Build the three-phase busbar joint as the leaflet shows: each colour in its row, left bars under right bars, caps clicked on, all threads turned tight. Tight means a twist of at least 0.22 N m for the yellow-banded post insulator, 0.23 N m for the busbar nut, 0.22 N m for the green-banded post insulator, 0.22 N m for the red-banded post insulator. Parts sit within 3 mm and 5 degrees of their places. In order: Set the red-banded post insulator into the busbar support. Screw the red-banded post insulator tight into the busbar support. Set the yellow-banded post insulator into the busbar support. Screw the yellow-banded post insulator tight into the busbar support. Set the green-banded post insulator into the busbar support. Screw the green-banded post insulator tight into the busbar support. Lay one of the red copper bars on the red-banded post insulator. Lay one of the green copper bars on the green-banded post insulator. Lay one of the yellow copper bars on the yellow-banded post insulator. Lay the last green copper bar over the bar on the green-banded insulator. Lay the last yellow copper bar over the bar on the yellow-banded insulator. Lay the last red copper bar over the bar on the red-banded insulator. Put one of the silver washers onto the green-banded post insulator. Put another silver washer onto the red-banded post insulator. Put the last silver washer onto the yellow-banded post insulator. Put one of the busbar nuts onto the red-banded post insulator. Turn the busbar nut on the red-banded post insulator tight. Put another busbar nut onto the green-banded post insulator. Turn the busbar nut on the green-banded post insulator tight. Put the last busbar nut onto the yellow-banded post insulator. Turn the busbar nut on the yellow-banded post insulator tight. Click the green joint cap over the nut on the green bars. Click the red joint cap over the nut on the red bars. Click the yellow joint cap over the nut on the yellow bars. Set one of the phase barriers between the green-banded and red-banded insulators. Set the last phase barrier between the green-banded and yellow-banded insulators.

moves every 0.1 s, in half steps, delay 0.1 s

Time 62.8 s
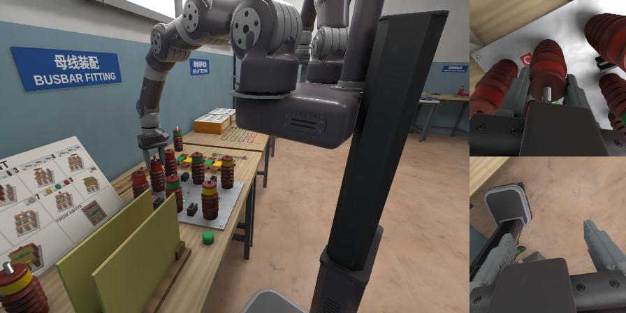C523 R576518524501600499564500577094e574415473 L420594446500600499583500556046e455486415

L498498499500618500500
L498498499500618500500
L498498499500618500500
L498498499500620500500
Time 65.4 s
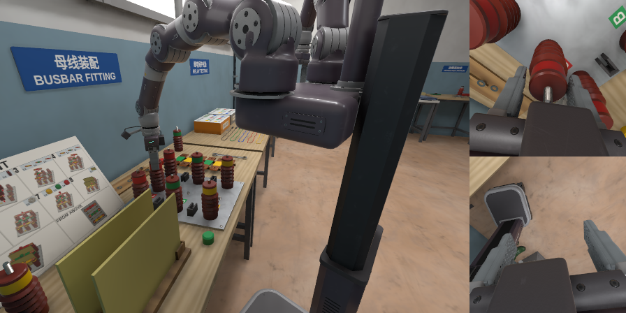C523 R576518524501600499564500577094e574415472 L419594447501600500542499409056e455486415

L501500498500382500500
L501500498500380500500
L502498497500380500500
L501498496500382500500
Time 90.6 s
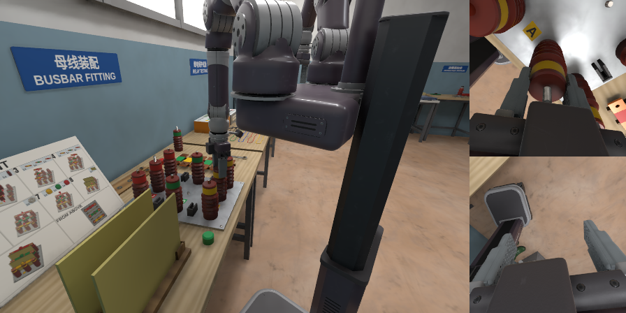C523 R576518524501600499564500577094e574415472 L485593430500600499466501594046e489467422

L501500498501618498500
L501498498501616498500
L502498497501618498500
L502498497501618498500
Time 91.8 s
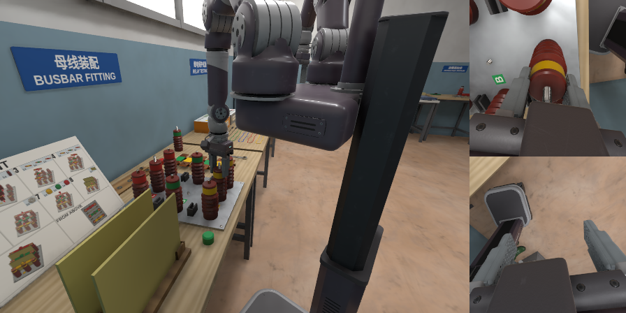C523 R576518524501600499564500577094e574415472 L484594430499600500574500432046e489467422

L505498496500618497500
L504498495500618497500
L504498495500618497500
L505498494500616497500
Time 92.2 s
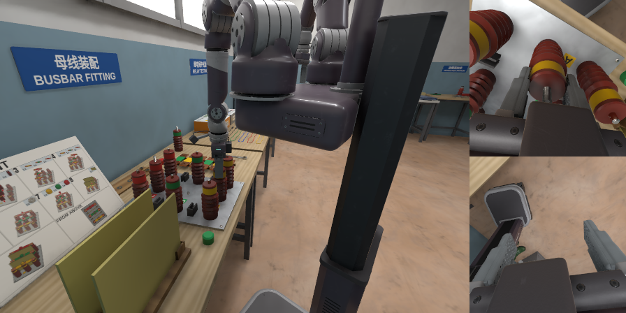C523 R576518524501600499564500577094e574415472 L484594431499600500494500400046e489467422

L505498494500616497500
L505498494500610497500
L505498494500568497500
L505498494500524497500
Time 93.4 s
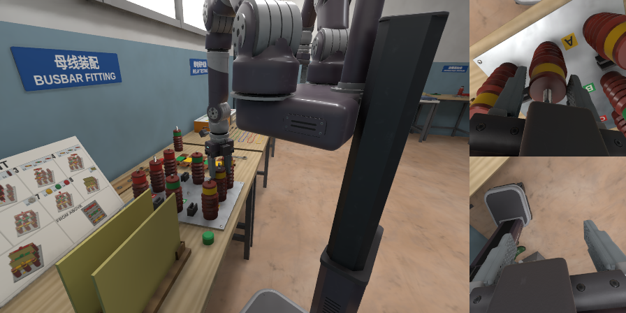C523 R576518524501600499564500577094e574415472 L485594431500600499421500439056e489467423

L500498497500406500500
L500498497500386500500
L501498496499382502500
L502498497499382502500
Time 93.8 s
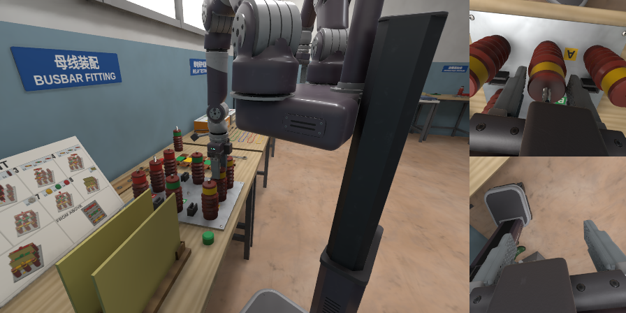C523 R576518524501600499564500577094e574415472 L484594431500600500477500403056e488467422

L501500498500382500500
L500500497500384500500
L500498497500384500500
L500498497500382500500
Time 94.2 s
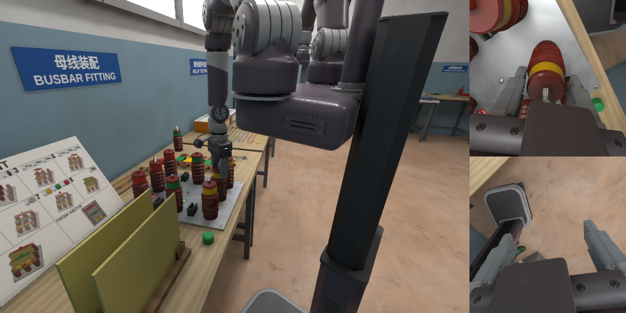C523 R576518524501600499564500577094e574415472 L485594430500600500552500415056e488467422

L501498498498382499500
L501498498498384499500
L500500497500384500500
L500500497500382500500
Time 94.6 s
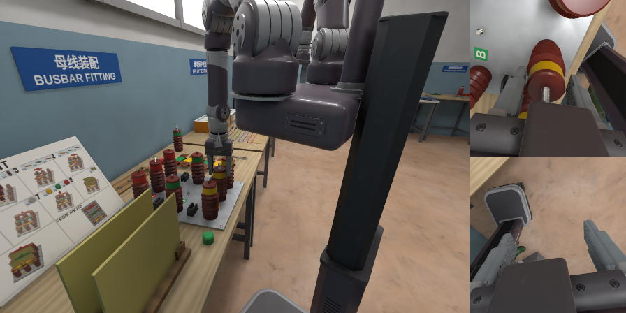C523 R576518524501600499564500577094e574415472 L485594430501600499600499498056e488467423

L500498497500382500500
L500498497500384500500
L500498497500384500500
L500500497498382499500
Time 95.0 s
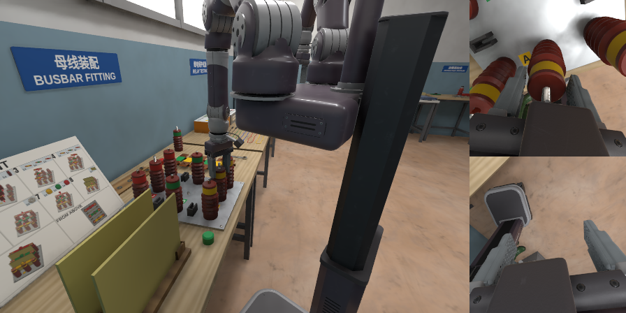C523 R576518524501600499564500577094e574415472 L485594430500600500573500568056e488467422

L500500497500382500500
L498498499500384500500
L500498497500384500500
L500498497500386500500
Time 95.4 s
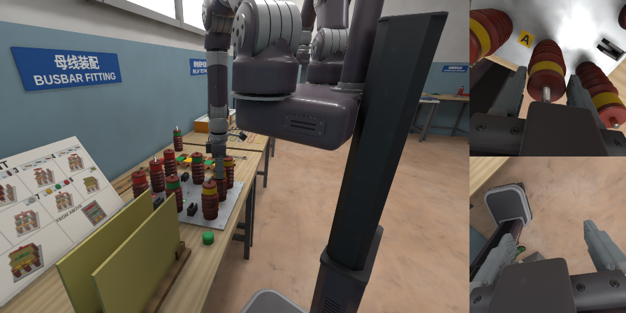C523 R576518524501600499564500577094e574415472 L485594431501600499483501598056e488467423

Re500500500 L500498497500392500500e507500487
L499498494500392500500
L500498497502386501500
L500498497500384500500
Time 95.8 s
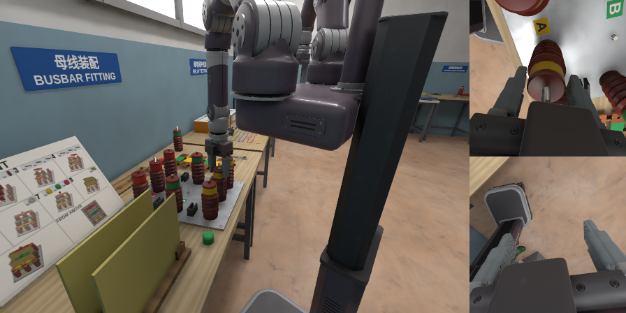C523 R576518524501600499564500577094e574415472 L485594430500600499415501552056e488467422

L501500496500386500486
L500500497500422500500
L497500498502470501493
hold
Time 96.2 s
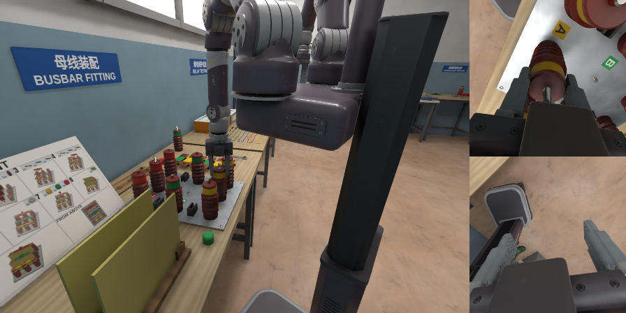C523 R576518524501600499564500577094e574415472 L485594430501600499401501487046e488467422

L497500498502504501500
L498500499502542501504
L498500499502590501500
L498500499502616501500
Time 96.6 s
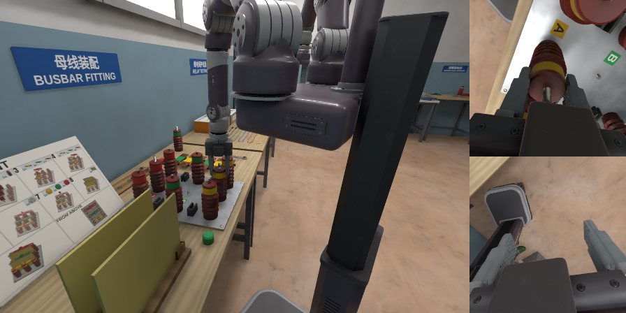C523 R576518524501600499564500577094e574415472 L485594430501600499400501507046e488467422

L498500499502620501500
L498500499500620500500
L500500500500620500500
L500500500500622500500
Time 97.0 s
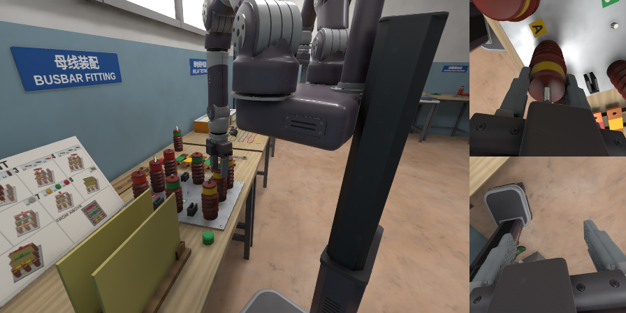C523 R576518524501600499564500577094e574415472 L485594430500600499441501581046e488467423

L498500499500620500500
L500500497500620500500
L500500497500620500500
L500500497500620500500
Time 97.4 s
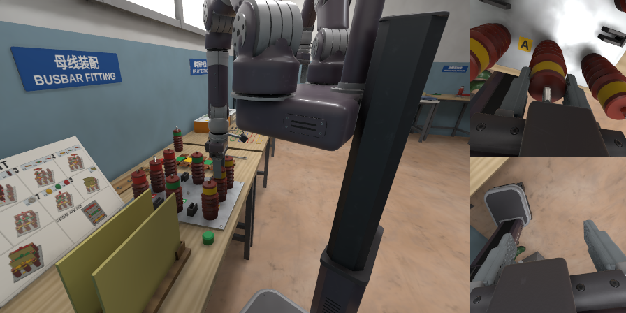C523 R576518524501600499564500577094e574415472 L485594430500600499526501597046e488467422

L500500497500620500500
L501500498500620500500
L501500498501618498500
L501500498501618498500
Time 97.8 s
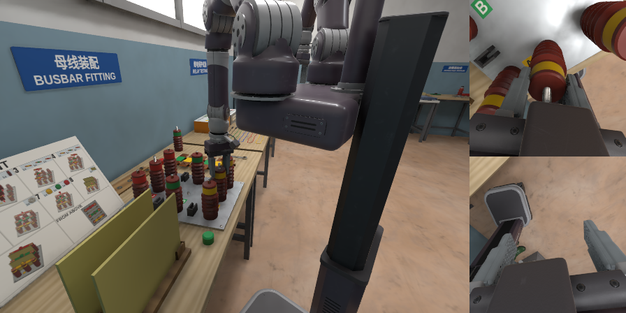C523 R576518524501600499564500577094e574415472 L484594430500600499592501540046e489467422

L502500497501618498500
L502500497501616498500
L502500497501616498500
L502500497501616498500
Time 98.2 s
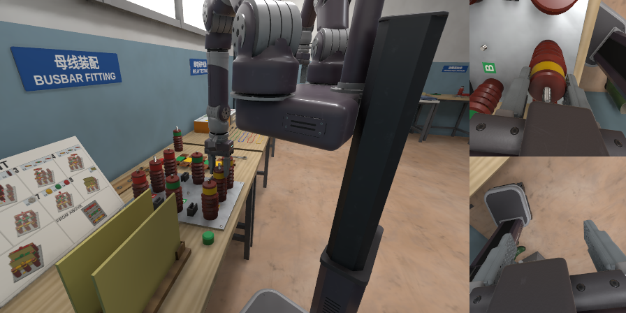C523 R576518524501600499564500577094e574415472 L484594430499600500589500454046e489467422

L502500497501618498500
L502500497501618498500
L502500497501618498500
L502500497501616498500
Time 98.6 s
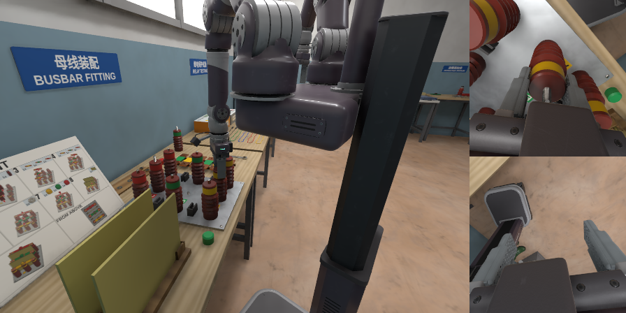C523 R576518524501600499564500577094e574415472 L484594431499600500520500402046e489467422

L502500497501618498500
L502500497500616497500
L502500497500614497500
L502500497500578497500
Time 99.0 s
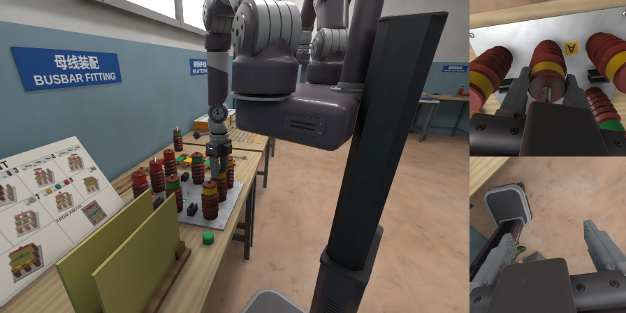C523 R576518524501600499564500577094e574415472 L484594431500600500437500422046e489467422

L502500497501530498500
hold
hold
L502500497500498497510
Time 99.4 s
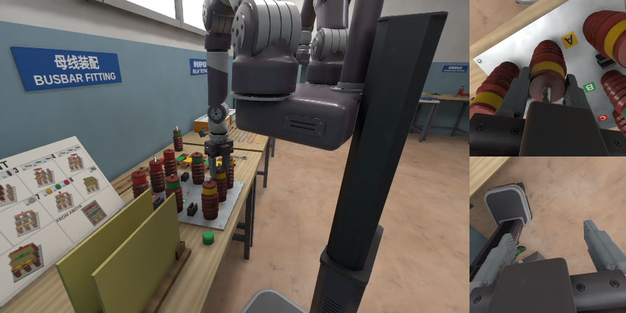C523 R576518524501600499564500577094e574415472 L484594431500600500420500440046e489467422

hold
L502498497500494500500
L501498498502458501500
L501498498500414500500
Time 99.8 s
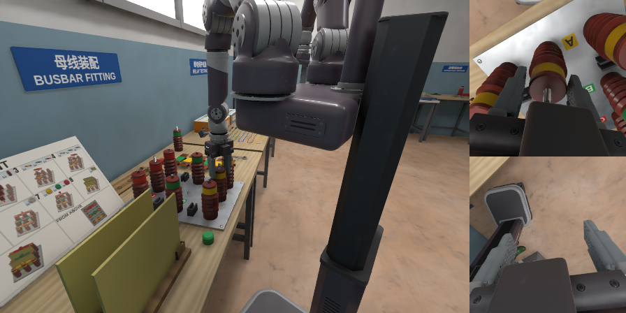C523 R576518524501600499564500577094e574415472 L485594431500600499423500436056e488467423

L500498497500388500500
L500500497500382500500
L500500497500382500500
L501498498500382500500
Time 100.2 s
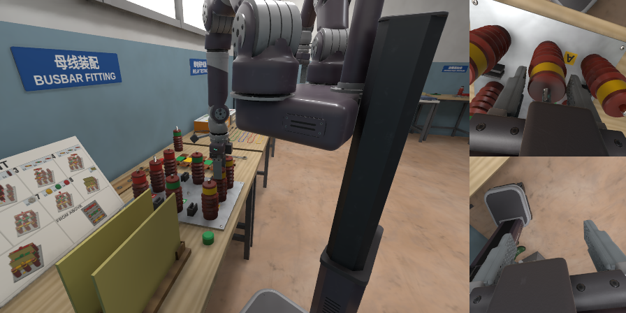C523 R576518524501600499564500577094e574415472 L485594431500600500495500400056e489467422

L500498500500382500500
L498498499498384499500
L500500497498382499500
L500500497500384500500
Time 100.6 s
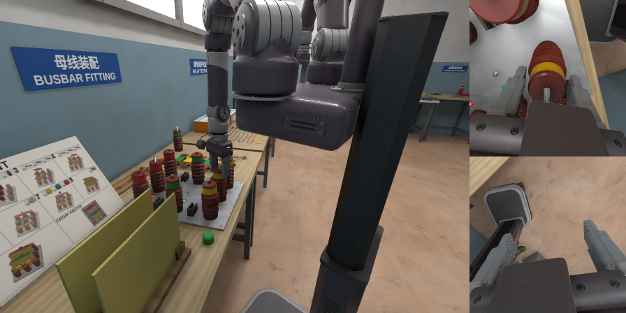C523 R576518524501600499564500577094e574415472 L485594431500600500574499433056e488467423

L500498497500384500500
L500498497500384500500
L501500496500382500500
L500498497500382500500
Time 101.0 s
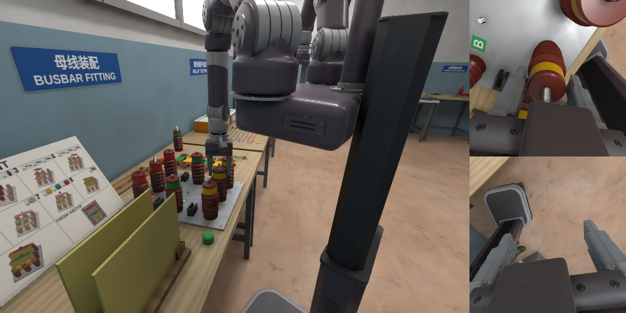C523 R576518524501600499564500577094e574415472 L485594431500600500599500515056e488467423

L500498497500384500500
L500500497500384500500
L500500497501382498500
L500498497501384498500
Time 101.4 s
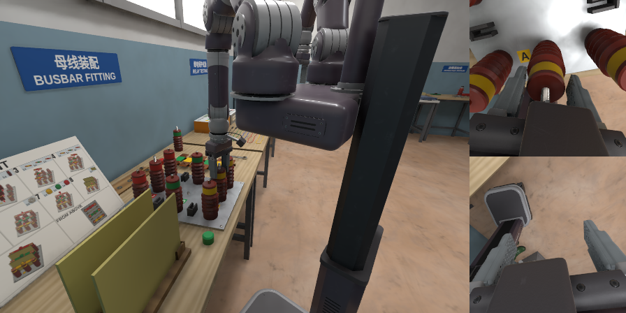C523 R576518524501600499564500577094e574415472 L485594431500600500551500586056e489467422

Re500500500 L498498496500394500500e501500496
L498500496500406500500
L501498496500408500500
L501498496500400500500
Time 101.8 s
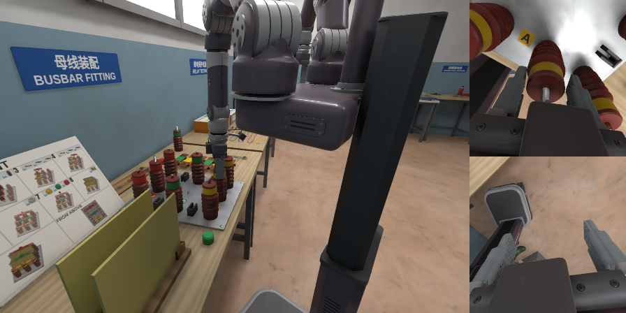C523 R576518524501600499564500577094e574415472 L485594431500600500475500597056e489467422

L500498497500390500500
L500500497500384500500
L500500497502384501500
L500498497502382501500
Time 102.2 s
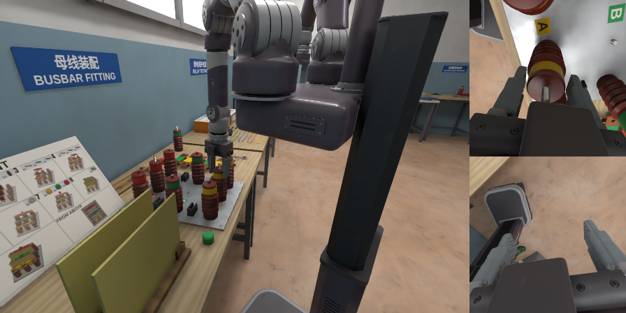C523 R576518524501600499564500577094e574415472 L485594431500600499417501556056e488467423

L500498497502394501486
L501498496500436500500
hold
L497498498500498500493
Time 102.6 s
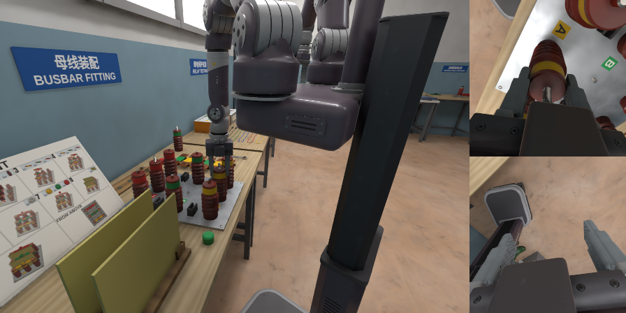C523 R576518524501600499564500577094e574415472 L485594431500600499401500486047e489467423

L497498498500514500493
L497500498500556500500
L498500499500598500500
L498500499500618500500
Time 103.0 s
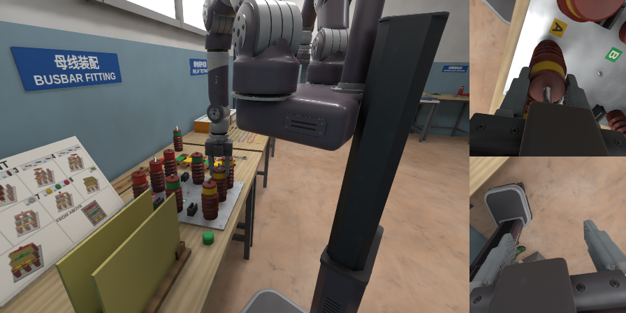C523 R576518524501600499564500577094e574415472 L485594430500600499401500512046e489467422

L498500499500622500500
L498500499500622500500
L498500499500622500500
L500500500500616500500
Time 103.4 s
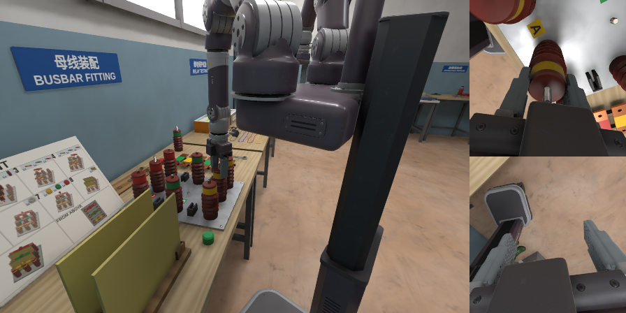C523 R576518524501600499564500577094e574415472 L485594430500600500446500584046e489467422

L498500499500610500500
L500500500500612500500
L500500500500618500500
L500500500500620500500
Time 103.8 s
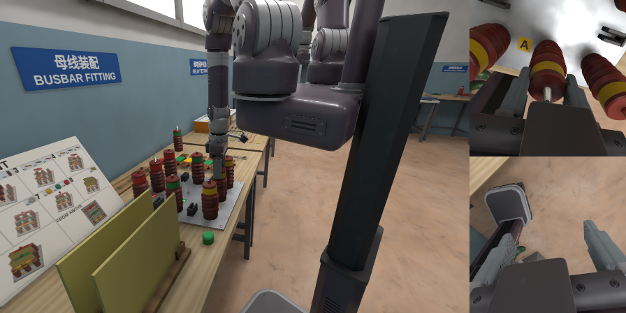C523 R576518524501600499564500577094e574415472 L485594430500600500525500597046e489467422

L500500500500622500500
L503500500500622500500
L503500500500622500500
L503500500501622498500
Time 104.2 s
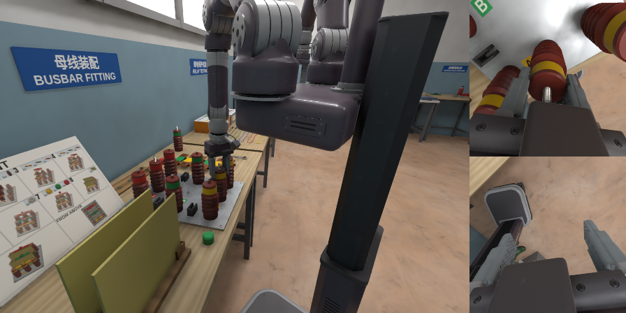C523 R576518524501600499564500577094e574415472 L485594430500600500591500542046e489467422

L503500500501622498500
L503500500501622498500
L503500500501622498500
L504500498501624498500
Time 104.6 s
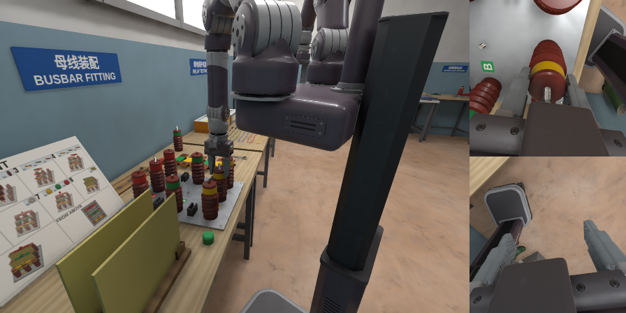C523 R576518524501600499564500577094e574415472 L484594430500600499590500456046e488467423

L504498498501624498500
L504498498501622498500
L504498498501622498500
L504498498501622498500
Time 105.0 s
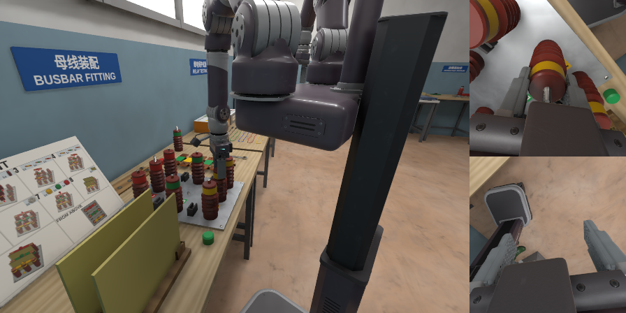C523 R576518524501600499564500577094e574415472 L484594430500600499533499406046e489467423

L504498498501622498500
L505500496501622498500
L505500496501618498500
L505500496501582498500
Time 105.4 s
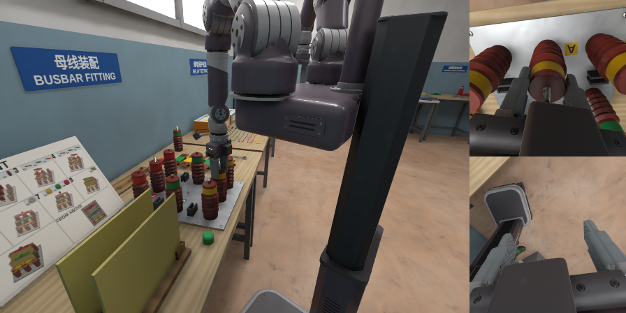C523 R576518524501600499564500577094e574415472 L484594431499600499439499421046e489467423

L505498496500538497500
hold
hold
L505498496500502497510
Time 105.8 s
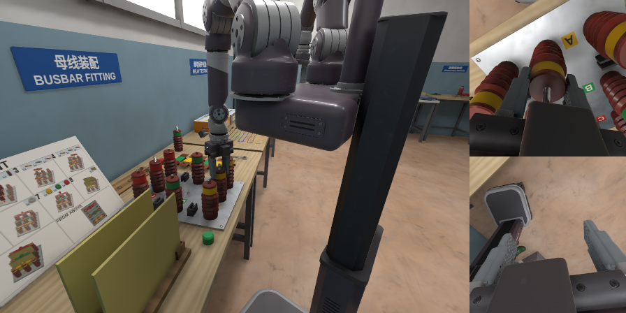C523 R576518524501600499564500577094e574415472 L484594431499600499421499438046e489467423

hold
L502500497501500498500
L500500497501462498500
L498498496500414500500
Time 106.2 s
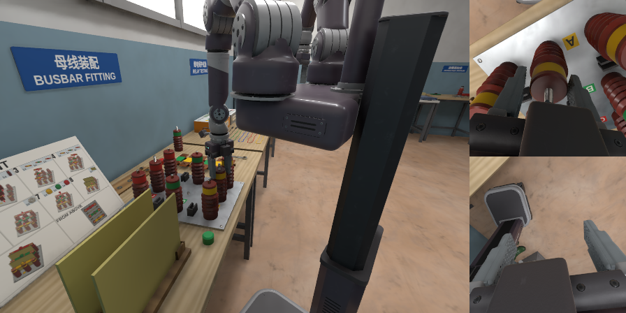C523 R576518524501600499564500577094e574415472 L485594431500600500423500436056e489467422

L501498496498388499500
L501500498500384500500
L501500498500382500500
L500498497500382500500
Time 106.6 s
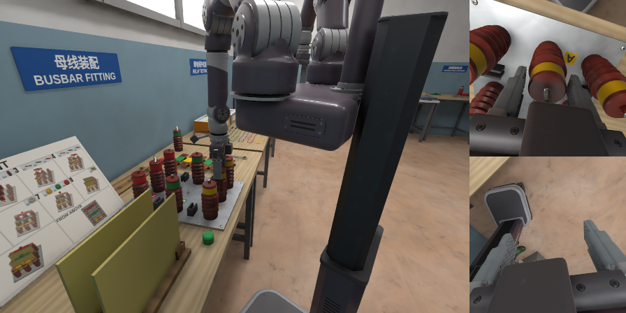C523 R576518524501600499564500577094e574415472 L485594431500600500495500400056e489468422

L500498497498382499500
L500500497498384499500
L500500497500384500500
L500498497500384500500
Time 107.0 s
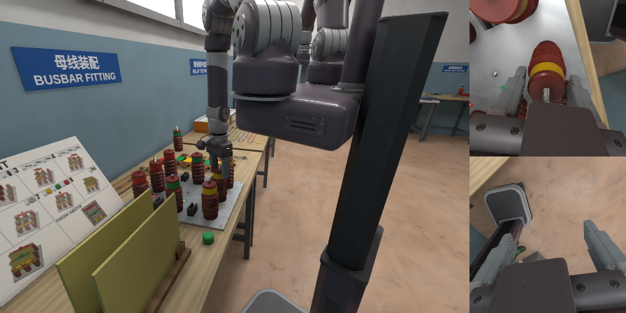C523 R576518524501600499564500577094e574415472 L485594430501600500575499433056e488467423

L500498497500384500500
L500500497500382500500
L500498497500382500500
L500498497500384500500
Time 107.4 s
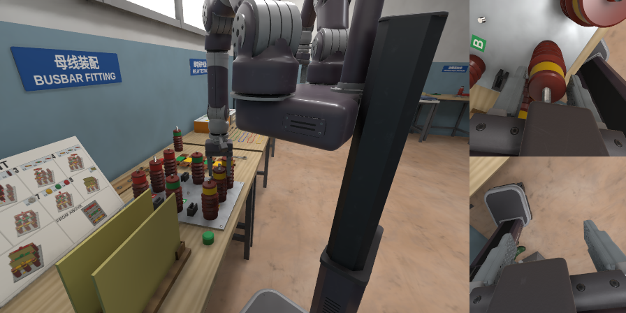C523 R576518524501600499564500577094e574415472 L485594431500600500599500516056e489468422

L500498497500384500500
Re500500500 L500500497500384500500e496500509
L498500496500382500500
L498500496500382500500
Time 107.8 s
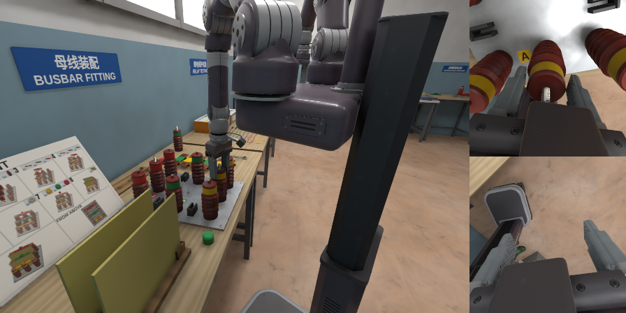C523 R576518524501600499564500577094e574415472 L485594431500600500551500586056e489467423

L500498497500384500500
L500498497500384500500
L501498496500382500500
L501498496502382501500
